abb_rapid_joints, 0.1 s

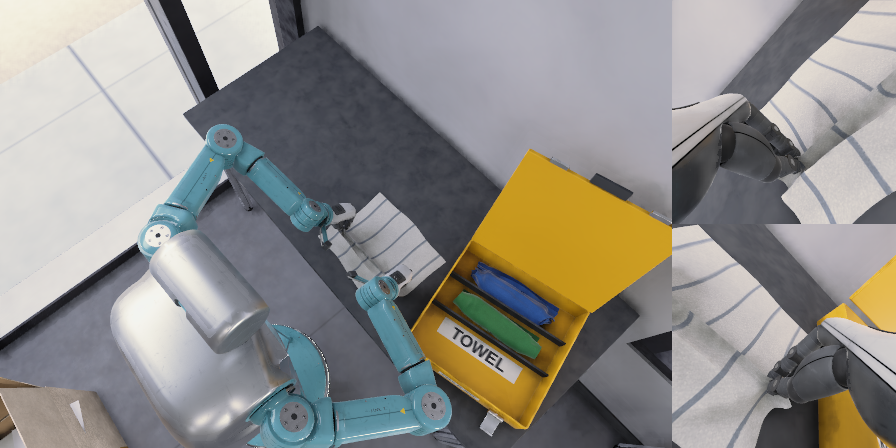R joints 73 36 -85 114 30 -82 80, 502 -111 41, 0 0 -100, 100 2 0, 0, tips 15 40 125, 22 51 126, 3 48 125. L joints 92 37 -107 115 36 -70 92, 504 126 40, 0 0 -100, -100 4 0, 0, tips 14 -38 125, 21 -49 125, 4 -49 125. Torso joints 265. Base. Camera 191 -317 1339, 21 33 -92, 78 -62 -4
T_ROB_R: MoveAbsJ [73.1,35.8,-84.6,114.5,30.3,-81.8,79.5], vmax, fine, tool0;
T_ROB_R: g_MoveTo 0.0;
T_ROB_R: Set_thumb [15.4,40.0,125.2];
T_ROB_R: Set_index [22.1,50.6,125.8];
T_ROB_R: Set_middle [2.7,48.5,124.6];
T_ROB_L: MoveAbsJ [92.1,37.3,-107.1,115.3,36.3,-70.0,91.6], vmax, fine, tool0;
T_ROB_L: g_MoveTo 0.0;
T_ROB_L: Set_thumb [13.8,-37.7,125.0];
T_ROB_L: Set_index [21.2,-48.5,125.1];
T_ROB_L: Set_middle [3.7,-48.6,125.0];
Set_torso [264.9];
Set_base [0.0,0.0,0.0];

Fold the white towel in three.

T_ROB_R: MoveAbsJ [74.1,35.8,-83.8,114.5,31.7,-82.6,78.7], vmax, fine, tool0;
T_ROB_R: Set_thumb [19.0,73.2,108.8];
T_ROB_R: Set_index [18.8,28.5,114.3];
T_ROB_R: Set_middle [4.7,39.7,119.2];
T_ROB_L: MoveAbsJ [93.2,37.6,-106.4,115.3,38.0,-70.3,90.3], vmax, fine, tool0;
T_ROB_L: Set_thumb [18.6,-70.9,109.2];
T_ROB_L: Set_index [18.6,-27.9,114.9];
T_ROB_L: Set_middle [5.2,-39.7,119.1];
Set_base [0.0,-0.2,0.0];
